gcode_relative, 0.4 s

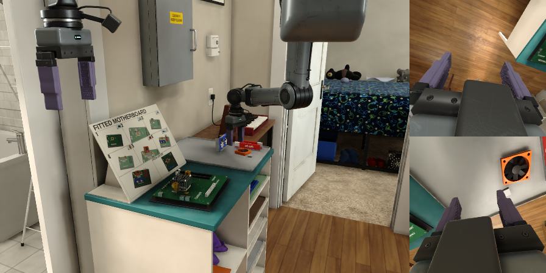R 279 -492 872, 0 1 -100, -51 -86 -1, 68. L 450 419 1219, 0 0 -100, 0 -100 0, 94. Base. Camera 65 946 1321, 23 -93 -28, -97 -24 0

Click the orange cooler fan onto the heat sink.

T1 G91 G1 X-21.3 Y-71.2 Z-20.2 A-0.2 B-0.3 C3.9 S68.0
